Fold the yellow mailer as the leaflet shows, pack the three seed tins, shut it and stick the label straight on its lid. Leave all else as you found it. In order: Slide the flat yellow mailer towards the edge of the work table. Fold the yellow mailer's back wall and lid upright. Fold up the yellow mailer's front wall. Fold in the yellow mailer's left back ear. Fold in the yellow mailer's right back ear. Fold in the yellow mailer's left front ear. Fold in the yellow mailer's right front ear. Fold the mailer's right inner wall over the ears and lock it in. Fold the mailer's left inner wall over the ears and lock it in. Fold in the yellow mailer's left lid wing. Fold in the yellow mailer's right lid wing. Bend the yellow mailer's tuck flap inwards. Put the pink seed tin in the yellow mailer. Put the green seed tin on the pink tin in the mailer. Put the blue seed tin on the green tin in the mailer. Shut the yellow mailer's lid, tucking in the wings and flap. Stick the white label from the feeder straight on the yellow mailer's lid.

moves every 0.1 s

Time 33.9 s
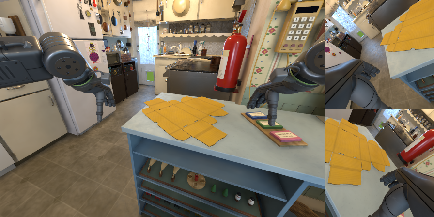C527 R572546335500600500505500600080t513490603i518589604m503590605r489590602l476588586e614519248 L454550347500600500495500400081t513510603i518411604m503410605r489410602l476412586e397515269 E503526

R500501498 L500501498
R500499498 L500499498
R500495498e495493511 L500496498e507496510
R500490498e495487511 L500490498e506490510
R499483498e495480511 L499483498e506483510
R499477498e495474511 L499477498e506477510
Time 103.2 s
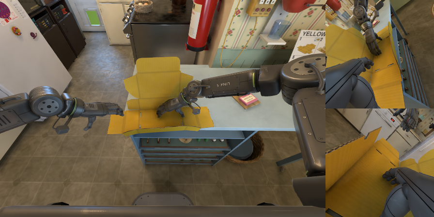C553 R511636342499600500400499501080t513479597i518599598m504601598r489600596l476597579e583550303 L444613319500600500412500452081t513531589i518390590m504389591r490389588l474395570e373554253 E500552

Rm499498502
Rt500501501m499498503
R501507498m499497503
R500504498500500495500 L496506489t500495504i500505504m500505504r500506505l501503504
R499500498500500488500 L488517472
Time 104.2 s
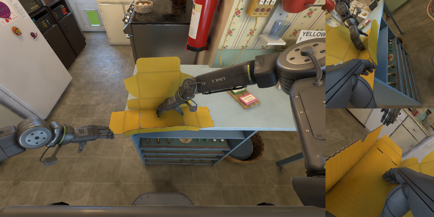C553 R511633342509600501400509501080t513480598i518599598m503600600r489600596l476597579e578543306 L435628301500600501412501453081t513525595i517399597m504399599r490399595l476402578e371555236 E500552

Rm498497502 L497548494t500496502
L498533506t500495502i500504501m500502500
L499518513t500499501i501500500m499500500
Rt500499499 L498509515500501501500i500499500
L497503515500503501500t500501500i500498499m500499500
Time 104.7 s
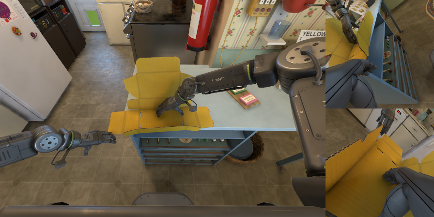C553 R511633342510600501400510501080t513480598i518599598m504600600r489600596l476597579e577542305 L434639304500600500412500453081t513522597i518400598m503399599r490399596l476403579e371557242 E500552

L495501514500504500500
L494501514500506500500
L494500513500506500500
Rm499496502 L495500512501505500500
L497500508r498499499
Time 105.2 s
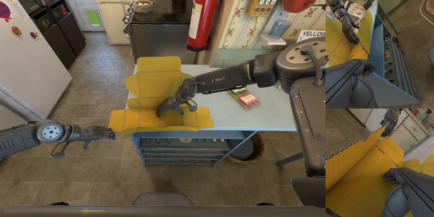C553 R511633342510600501400510501080t513479598i518599598m501601599r489600596l476597579e577542305 L431639309500600500408500460081t513522597i518400597m504399599r491400596l476403579e372558246 E500552

L498500504500502500500
R502508497499500501500m501495502 L499498499r497498499
R503513497499500507500m502495502 L500494493
R504515497499500510500 L500484491
Rm503496502 L501470493r498499500
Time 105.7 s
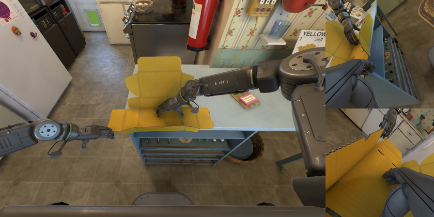C553 R511635342501600500400501502080t513479598i518599598m501600599r489600596l476597579e581547304 L431636308500600500408500461081t513522597i518400597m504399599r488398595l476403579e372557245 E500552

R504511497500500503500 L504465507500499501500t500498501m500501500r501501501l500501500
Re494516504 L507473527500498500500t500492504i500503502m500503501r501502501e505497531
Rm503494503 L510485546t500497501i500501500m500501500e509500552
L514493558500497500500t500492503i500503502m500502501e515501566
Rt500501501m504493504 L515495563500497501500t500503498i500499500m500499500l499497497
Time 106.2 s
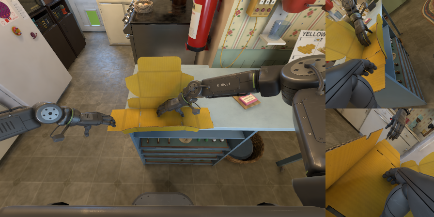C553 R511636342498600501400498502080t513479597i518599598m503601598r489600596l476597579e584550303 L434628321500600500409500459081t513515600i518402599m504401599r489400596l477406581e373556251 E500552

Rt500501501 L516496564500496501500t500504498
L516496564
Rm503492504 L516496564501496500500
L514497553t500501500
L510498535
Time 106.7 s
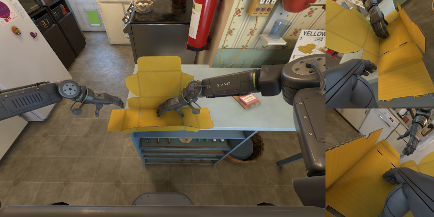C553 R511635342498600501400498502080t513479598i518599598m503601599r489600596l476597579e584550303 L439626345500600499411500455081t513520598i518401598m504400599r489400596l477405580e381556272 E500552

Rt499502501
hold
Rm503491504
hold
Rt499503501
R500503498499497497500m503491504
R497495501499495497500
